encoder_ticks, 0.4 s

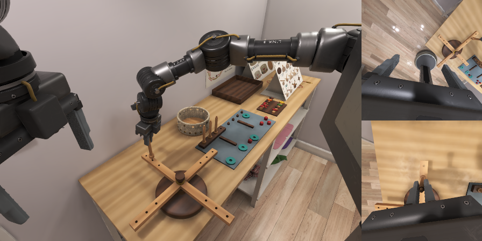R joints 89 11 -114 52 -63 4 -34, 700 -202 1008, 20 -4 -98, -20 -98 0, 13. L joints 134 14 -131 74 -78 48 139, 588 236 1351, 0 0 -100, 0 -100 0, 110. Torso joints 894. Camera 367 357 1552, 25 -78 -58, -96 -28 -5
3059,2168,745,2636,1335,2097,1666,13,3573,2212,556,2892,1166,2592,3632,110,894

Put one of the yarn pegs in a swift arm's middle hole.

3046,2163,741,2623,1346,2094,1661,0,3573,2213,556,2892,1166,2592,3631,110,894
